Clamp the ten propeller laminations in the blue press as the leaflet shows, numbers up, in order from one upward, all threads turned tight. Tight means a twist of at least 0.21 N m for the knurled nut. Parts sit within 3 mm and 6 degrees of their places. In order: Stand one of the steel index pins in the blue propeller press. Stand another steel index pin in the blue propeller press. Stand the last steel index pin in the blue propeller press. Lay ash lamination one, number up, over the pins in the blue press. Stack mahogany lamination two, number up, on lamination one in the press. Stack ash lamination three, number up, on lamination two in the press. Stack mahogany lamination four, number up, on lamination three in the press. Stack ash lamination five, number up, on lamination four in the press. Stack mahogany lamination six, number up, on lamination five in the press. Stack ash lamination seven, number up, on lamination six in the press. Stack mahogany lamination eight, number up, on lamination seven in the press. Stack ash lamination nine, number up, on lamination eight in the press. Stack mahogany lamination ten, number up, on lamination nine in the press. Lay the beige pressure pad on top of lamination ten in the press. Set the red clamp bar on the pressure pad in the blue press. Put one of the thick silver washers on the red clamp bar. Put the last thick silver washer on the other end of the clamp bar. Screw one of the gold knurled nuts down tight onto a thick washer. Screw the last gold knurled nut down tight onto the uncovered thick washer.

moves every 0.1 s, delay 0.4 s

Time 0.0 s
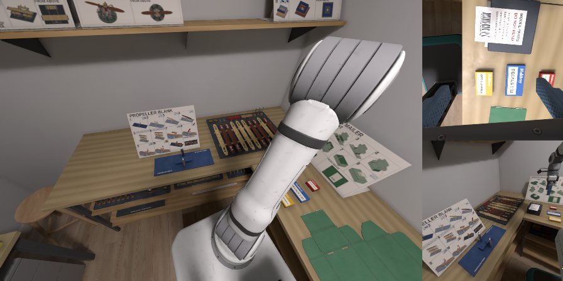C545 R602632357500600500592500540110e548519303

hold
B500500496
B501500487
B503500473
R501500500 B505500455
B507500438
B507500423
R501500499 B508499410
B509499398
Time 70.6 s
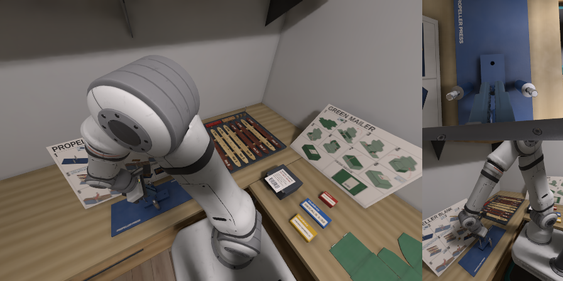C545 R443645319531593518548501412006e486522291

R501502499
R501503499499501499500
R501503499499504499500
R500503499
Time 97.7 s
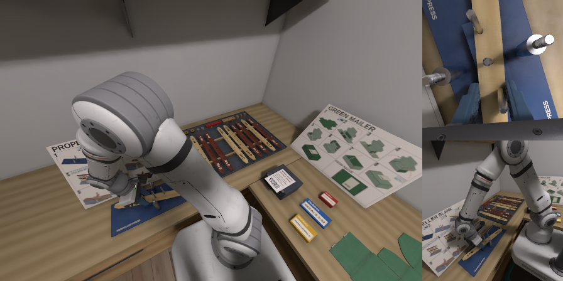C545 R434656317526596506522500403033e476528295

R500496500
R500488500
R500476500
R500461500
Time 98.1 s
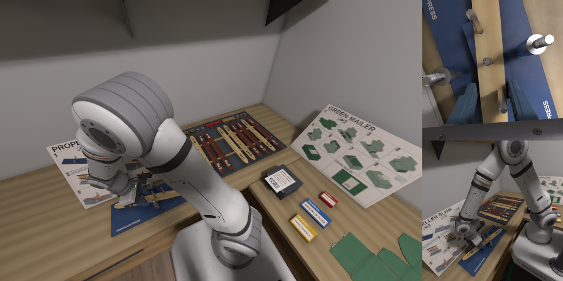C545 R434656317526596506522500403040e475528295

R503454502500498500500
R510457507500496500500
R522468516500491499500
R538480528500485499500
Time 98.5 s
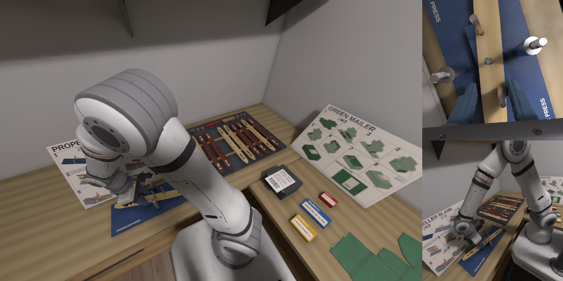C545 R434647317526596506522500403040e481525293

R550489537500481500500
R556496542500479500500
R557501542500478500500
R557504542500478500500
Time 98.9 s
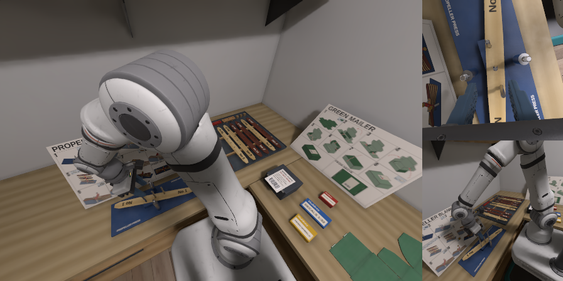C545 R442633323525596509534500406040e495519291

R558504542500478500500
R558504542500479500500
R557503542500479500500
R557503542501479500500
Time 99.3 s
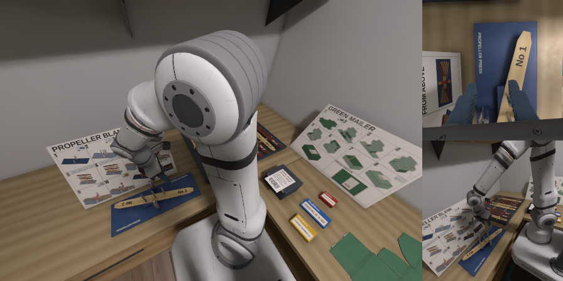C545 R461633338521597515557500418040e510515290

R557503541501479500500
R558505540500479500500
R558505541500479499500
R558506542500478499500
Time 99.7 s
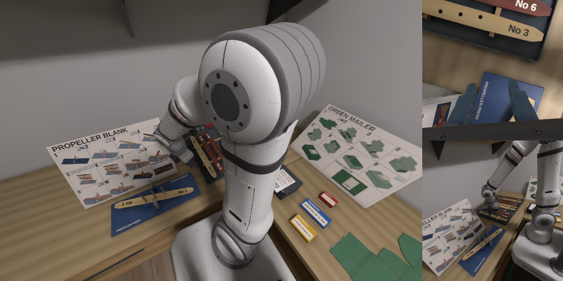C545 R484634354516597520578500438040e518514288

R558505541501478500500
R558506541501479500500
R558505541501479500500
R558505541500479499500
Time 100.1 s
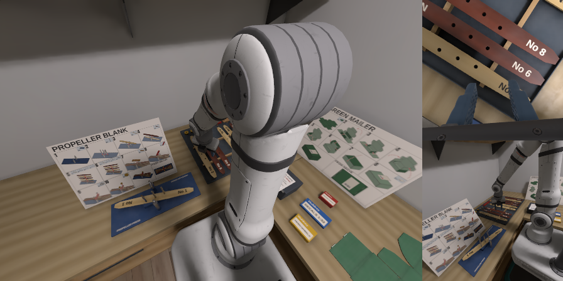C545 R507636370509597523593500463040e521515293

R559505541500478499500
R559504540500478499500
R559504540500479500500
R558505540500479500500
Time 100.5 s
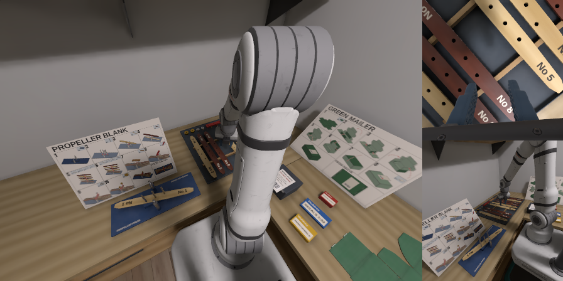C545 R530638386501597525600501492040e527517306

R556509538501480500500
R550516534501482499500
R539522526501486499500
R522524515500491499500
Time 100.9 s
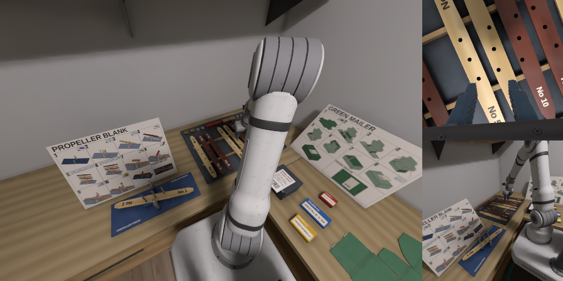C545 R554639401494597523598501521040e538524321

R509521506
hold
R500504501
hold
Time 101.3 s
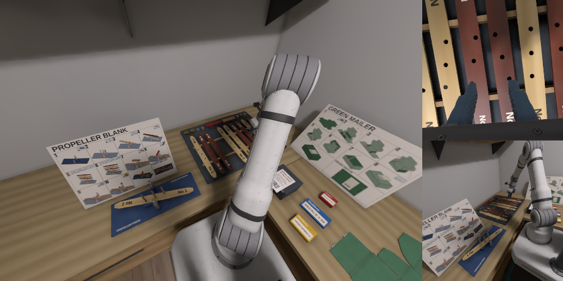C545 R572646413489597522590500543040e549533334

hold
R500504500
R501509500
R501514500
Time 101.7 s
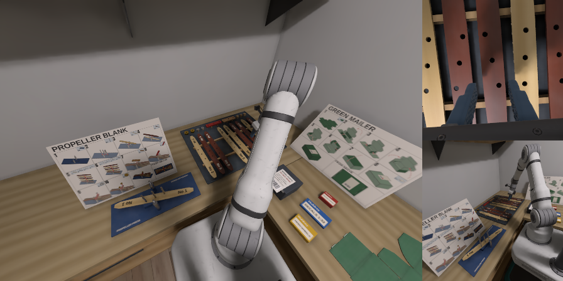C545 R573650414490597522589500545040e550535336

R501515500
R500513500
R500510500
R500507500
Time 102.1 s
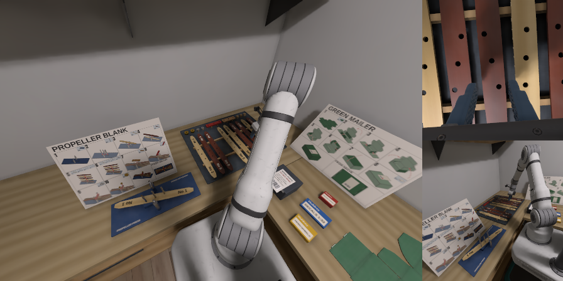C545 R574653414490597522589500545040e550536337

R500505499
hold
R500500500
hold
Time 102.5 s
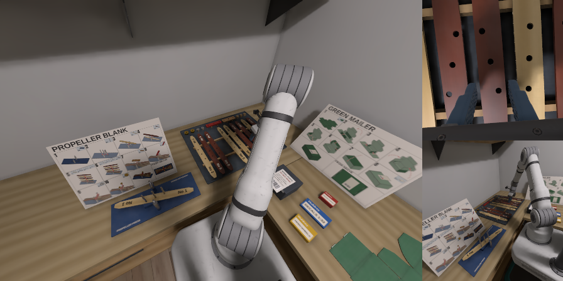C545 R574658414490597522589500545040e551538339

R500500500500500500460
hold
hold
hold
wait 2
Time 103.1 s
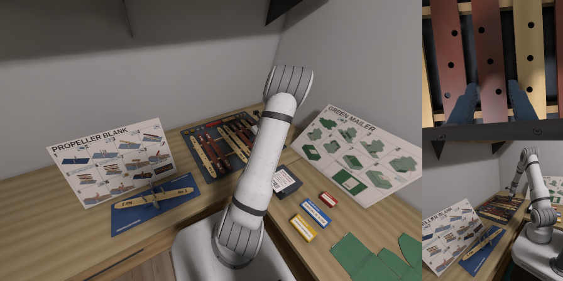C545 R574659414490597522590500545035e552538339

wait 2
R500490500
R498480499500501500500
R488471492500505500500
R476471483500509500500
R460475473499514500500
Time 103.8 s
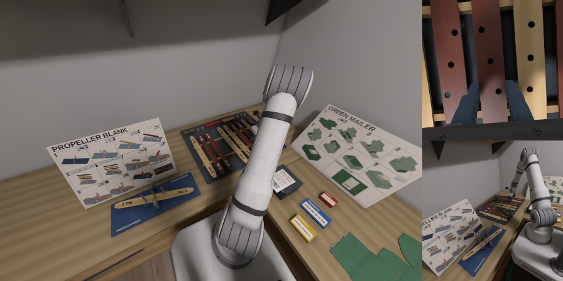C545 R573658414490597521590500545033e551538339

R450482466499517500500
R444489462500520500500
R443492461500520501500
R443492461500521501500
